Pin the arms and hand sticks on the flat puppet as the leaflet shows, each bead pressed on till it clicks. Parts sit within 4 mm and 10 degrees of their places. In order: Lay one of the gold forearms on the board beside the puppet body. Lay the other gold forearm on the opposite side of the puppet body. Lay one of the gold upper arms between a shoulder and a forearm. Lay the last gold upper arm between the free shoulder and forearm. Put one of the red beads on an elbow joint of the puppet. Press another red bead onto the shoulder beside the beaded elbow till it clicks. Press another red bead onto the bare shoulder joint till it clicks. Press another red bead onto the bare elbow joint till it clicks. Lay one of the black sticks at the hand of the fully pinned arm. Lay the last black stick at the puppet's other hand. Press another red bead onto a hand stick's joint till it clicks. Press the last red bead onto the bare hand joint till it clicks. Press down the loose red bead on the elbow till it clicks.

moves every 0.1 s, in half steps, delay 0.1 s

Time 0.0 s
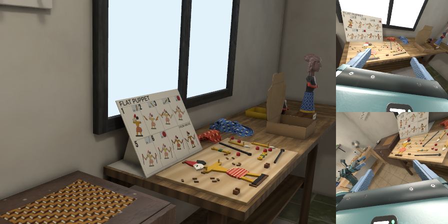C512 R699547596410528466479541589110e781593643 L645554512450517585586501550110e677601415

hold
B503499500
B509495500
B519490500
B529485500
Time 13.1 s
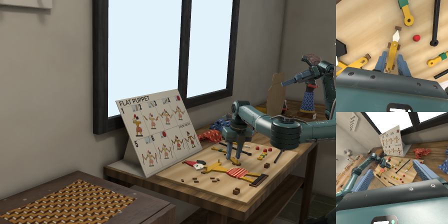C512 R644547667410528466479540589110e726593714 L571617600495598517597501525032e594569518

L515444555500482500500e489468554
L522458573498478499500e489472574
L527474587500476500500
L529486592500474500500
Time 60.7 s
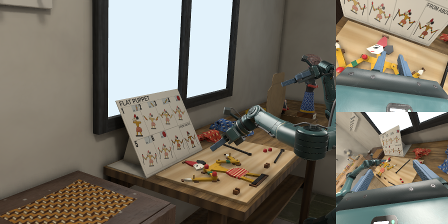C512 R644547668410528466479540589110e726593714 L551605589435568533546501589033e601570499

L550500595500504500500
L550500595501504498500e467498584
L550502595501504498500
L550500595500506500500
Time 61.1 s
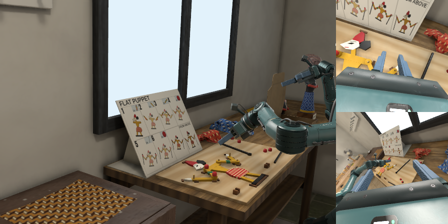C512 R644547668410528466479541589110e726593714 L560605607436569535548500588033e596571512

L550500593
L550500593500504500500
L550500593500504500500
L550500595500506500500e503496600
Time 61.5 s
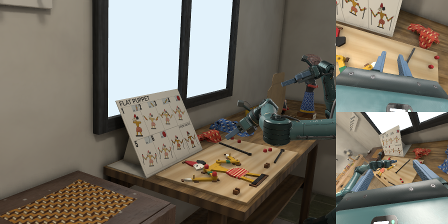C512 R644547668410528466479541589110e726593714 L572605629438569537551500586033e592572538

L548500594e508494594
L548502594500504500500e516496597
L549508592500504500500
L548516588502506501500
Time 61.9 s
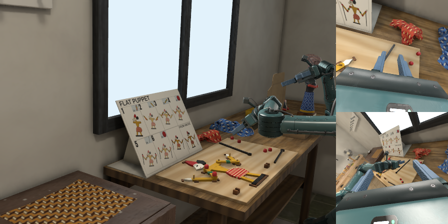C512 R644547668410528466479540589110e726593714 L582606649439569538553501585033e595571559

L542524578
L528532554
L517534532501502498500
L506524511
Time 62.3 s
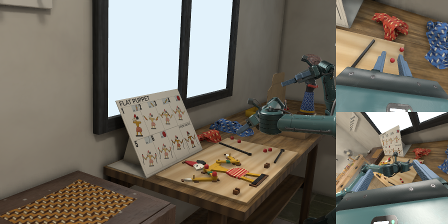C512 R644547668410528466479540589110e726593714 L589610663439569540555500583033e599574569

L501508503500502500500
hold
hold
hold
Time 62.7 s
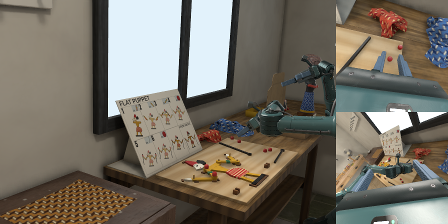C512 R644547668410528466479541589110e726593714 L590613664440569541556500583033e599576570

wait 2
L496514500
L492526503
L492532503499500502500
L497528503501500503500
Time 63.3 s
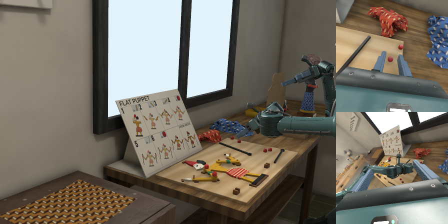C512 R644547668410528466479541589110e726593714 L589616665440569541556500583033e600577570

L499520502
L500514500
hold
hold
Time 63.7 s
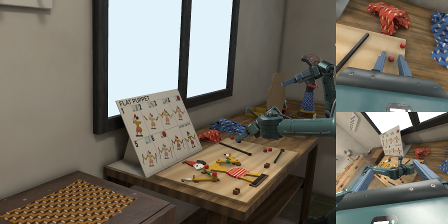C512 R644547668410528466479541589110e726593714 L589620665439568541556500583033e600579570

hold
L500500500500500500467
hold
hold
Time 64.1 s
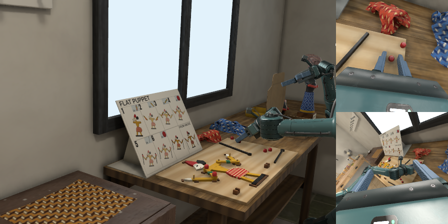C512 R644547668410528466479541589110e726593714 L589621665439568541556500583022e600580570

hold
hold
hold
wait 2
L499478497
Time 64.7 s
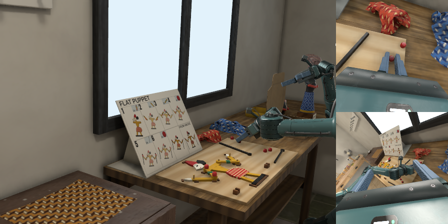C512 R644547668410528466479541589110e726593714 L589621665439568541556500583016e600580570

L495456491
L487444470
L478446446500498500500
L468460424e471472428
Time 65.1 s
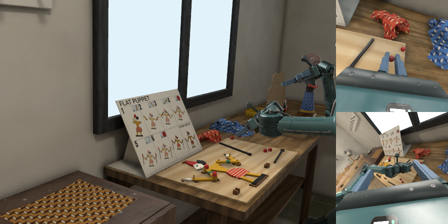C512 R644547668410528466479541589110e726593714 L587612661439568541556500583016e598576568

L465474412498498499500
L462488404
L460496403500496500500
L459500405
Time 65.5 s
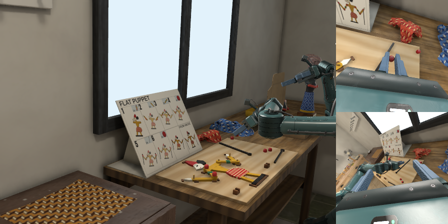C512 R644547668410528466479541589110e726593714 L580607642439568540555501583016e593572550

L460500403
L462500404499498497500
L462502404e512492400
L461502406498498499500
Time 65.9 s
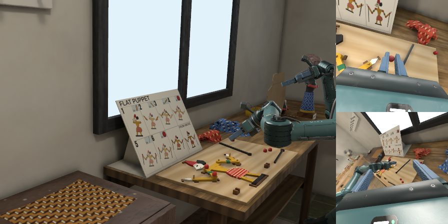C512 R644547668410528466479541589110e726593714 L570607619439569539553500585016e593572523

L460500403500496500500
L462504404
L461506406
L463510411500498500500
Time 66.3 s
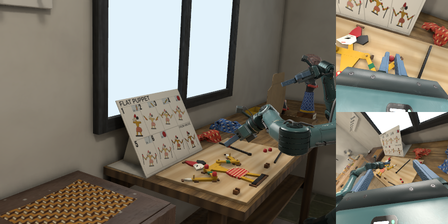C512 R644547668410528466479541589110e726594714 L563607601438569538552500585016e598572507

L466518419e541494428
L478526442
L487526466500498500500
L493520486
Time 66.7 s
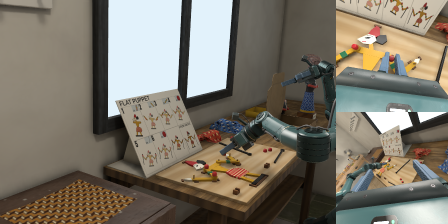C512 R644547668410528466479540589110e726593714 L557612585438569537551500586016e607572491

hold
hold
L500500500
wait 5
L491502505
L482504510499500502500
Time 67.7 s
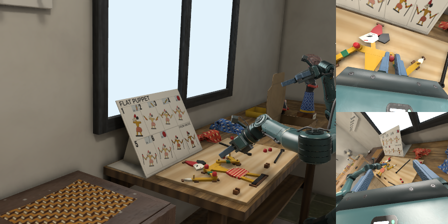C512 R644547668410528466479540589110e726593714 L557613585437569537551500586016e607572491

L482506511
L485506509
L491508505
L497510501
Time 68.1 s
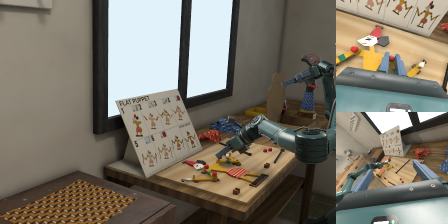C512 R644547668410528466479541589110e726593714 L553614587437568536551501586016e605573493

L500512500
L500514500
L500518500
L500522500
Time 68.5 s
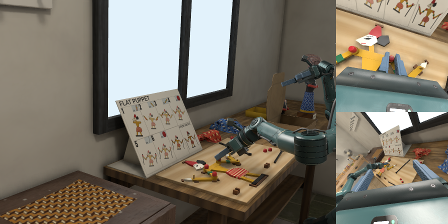C512 R644547668410528466479540589110e726593714 L553616587437568537551501586016e605574493

L501526498
L501530498499500497500
L501530498
hold
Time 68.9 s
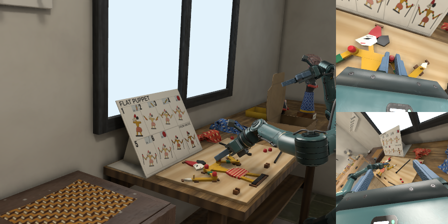C512 R644547668410528466479540589110e726594713 L553617587435566538551501586016e605575493

hold
L501514498499500497500
L500504500500500500500
L500500500
L500498500
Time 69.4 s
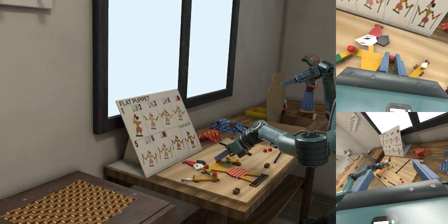C512 R644547668410528466479540589110e726594714 L553617587435565538551501586016e606575493

L500496500
hold
hold
hold
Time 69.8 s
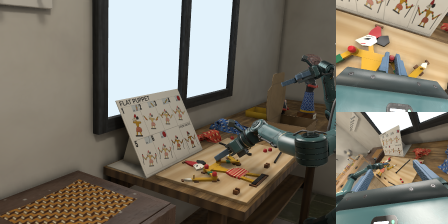C512 R644547668410528466479540589110e726593714 L553617587435566538551501586016e606575493

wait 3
L500504500
L500506500
hold
L500502500500500500510
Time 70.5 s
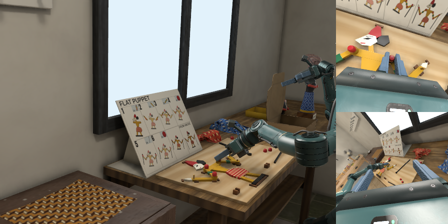C512 R644547668410528466479540589110e726593714 L553617587435566538551501586016e606575493

L500502500500500500509
hold
hold
L500498500
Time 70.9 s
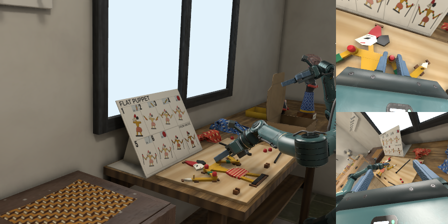C512 R644547668410528466479541589110e726593714 L553617587435566538551501586025e606575493

L500488500498500495500
L500478500494500489500
L497480501487500481500
L497490501482500472500e478470530
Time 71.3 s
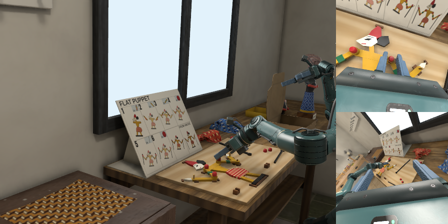C512 R644547668410528466479541589110e726593714 L553615587439570536551500586025e605574494

L497492501480500467500e476474539
L497492501480500467500e476476539
L499494502480500467500
L500496500480500467500
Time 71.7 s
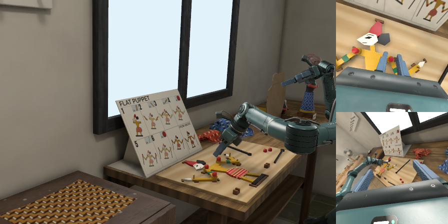C512 R644547668410528466479540589110e726593714 L552613587460589523551501586025e599567503

L505494498480500467500
L506500496480500467475
L506504496479500469500
L506506496481500469500
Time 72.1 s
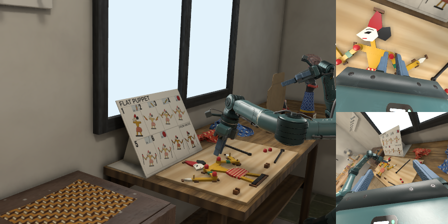C512 R644547668410528466479540589110e726593714 L553613587483598509551501586013e595565514

L506506496485500476500
L504504495489500482500
L503502497492500488500
L503502499496498494500
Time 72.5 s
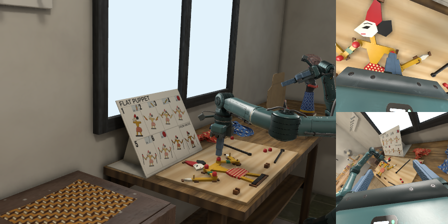C512 R644547668410528466479540589110e726593714 L555613586498600501551501586000e593564521

L500508500
L500512500
L500514500
L500510500
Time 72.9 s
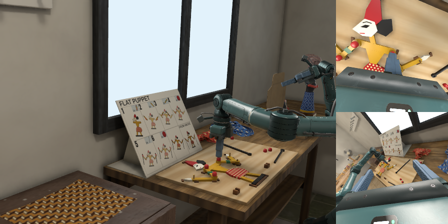C512 R644547668410528466479541589110e726593714 L555615586499600500551501586000e593565521

L500508500
hold
hold
L500516500
L500524500
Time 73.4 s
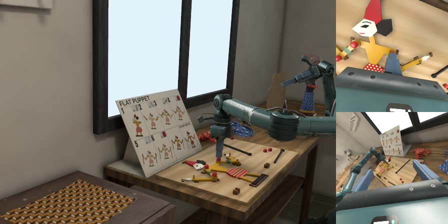C512 R644547668410528466479540589110e726593714 L555615586499600500551501586000e593565521

L499530497
L499534497
L499534497
hold
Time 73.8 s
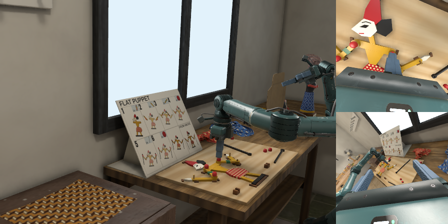C512 R644547667410528466479540589110e726593714 L555615586498600501551500586000e593566521

L499534497497500497500
hold
hold
L499518497
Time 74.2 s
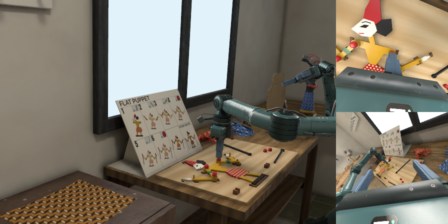C512 R644547667410528466479540589110e726593714 L555615586498600500551500586000e593566521

L500500500
L501480507
L506462520501502503533
L515458549505504509500
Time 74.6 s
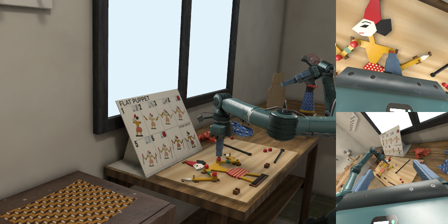C512 R644547668410528466479540589110e726593714 L555612588499600500551501586000e593564523

L525468577509508515500
L531480597513510519500
L534490605516510523500
L533496607516510523500
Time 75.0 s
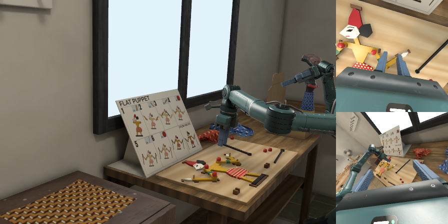C512 R644547668410528466479540589110e726593714 L561607607486599509556501583033e592562531

L534498605517512521500
L536498606517512521500
L536498606517512521500e502498558
L536498606519512522500e505494557
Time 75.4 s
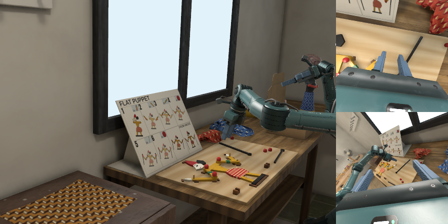C512 R644547668410528466479541589110e726593714 L567606626474594520562501578033e592562539

L534498605520512520500e508500561
L536498606520512520500
L535500608520512520500
L534502605520510520500
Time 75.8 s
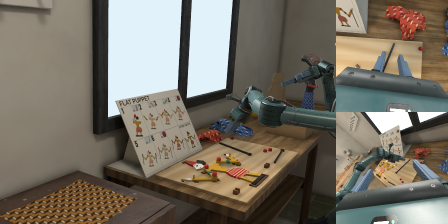C512 R644547668410528466479541589110e726593714 L575606649463586535569500573033e593562553

L534504605520510518500
L533514598520512518500
L529524586519510515500
L519532559515508511500
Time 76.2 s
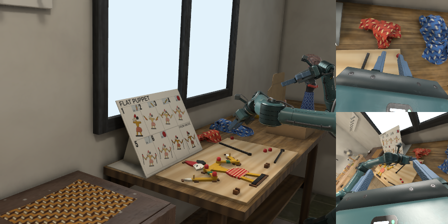C512 R644547668410528466479540589110e726593714 L582608671455575549574500567033e597565567

L513534534509506509500
L503524512
hold
L498500499502500501500
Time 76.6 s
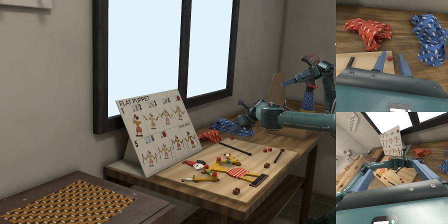C512 R644547668410528466479540589110e726593714 L584613677453569555576500564033e600571572

L500500500
hold
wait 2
L497514503
L493528506
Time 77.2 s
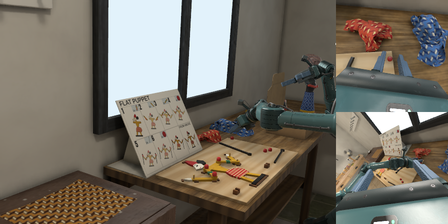C512 R644547668410528466479541589110e726593714 L584613677453569556576500564033e600571572

L495532506
L497526503
L499520502
L499514502
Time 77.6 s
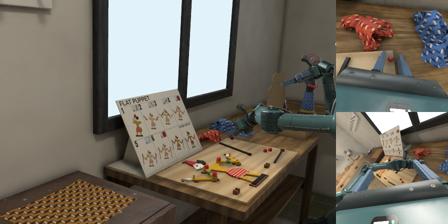C512 R644547668410528466479541589110e726593714 L583619678453569555576500564033e601575573

L500508500
hold
hold
L500498500500500500467
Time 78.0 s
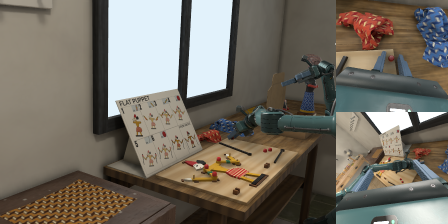C512 R644547668410528466479540589110e726593714 L583621678453569556576500564033e601575573

hold
hold
hold
hold
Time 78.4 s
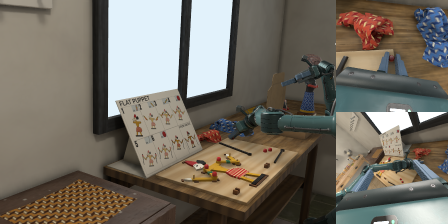C512 R644547668410528466479541589110e726593714 L583621678453569556577500564017e601575573

hold
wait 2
L499478497
L499454488
L497442463500496500500e481460465
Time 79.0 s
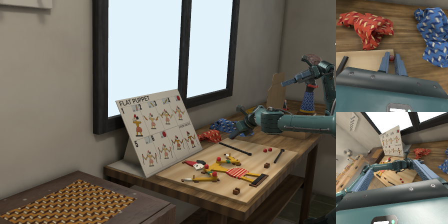C512 R644547668410528466479541589110e726593714 L583619678453569556576500564016e601574573

L494446436
L491460413500494500500
L491476397498492499500
L490490390498492499500
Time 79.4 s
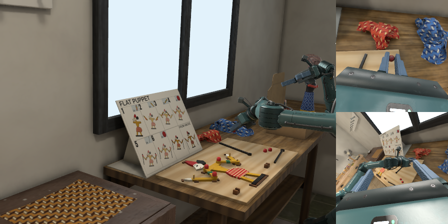C512 R644547668410528466479541589110e726593714 L582608666451568554575500567016e596567562

L490498390498492499500
L491502388500492500500e489494403
L491502388500492500500
L491502388498494499500
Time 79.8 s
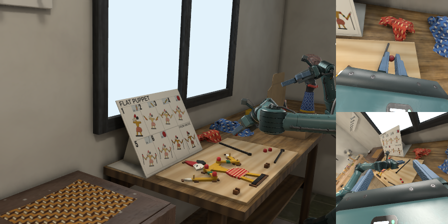C512 R644547668410528466479541589110e726593714 L580607643448568551571500571016e592566541

L491502388499494497500
L490502390499492497500e518498392
L490502390500492500500e526498393
L492504391500492500500e536498391
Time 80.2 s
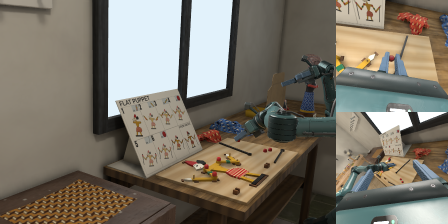C512 R644547668410528466479541589110e726594714 L578607617446569548567500575016e595566513

L492506391498492499500
L491512397498494499500
L492518406500494500500
L495526432
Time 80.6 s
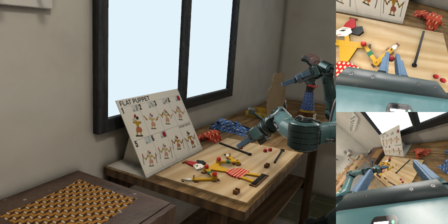C512 R644547668410528466479541589110e726593714 L576608594444569546563500578016e606567492

L498530460500496500500
L498520484
hold
hold
